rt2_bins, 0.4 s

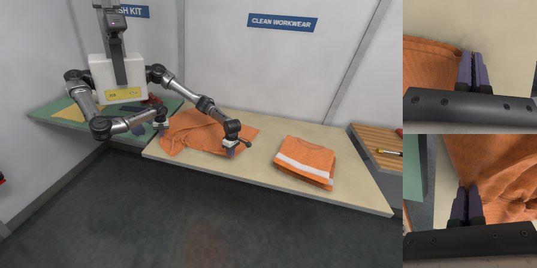R 301 167 838, 0 1 -100, 24 97 1, 4. L 636 471 846, 10 4 -99, 35 -94 0, 3. Base. Camera 1318 -72 1555, -73 38 -57, 43 90 5

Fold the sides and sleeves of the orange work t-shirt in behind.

0 124 123 132 128 128 125 255 144 138 130 135 114 145 255 128 128 128
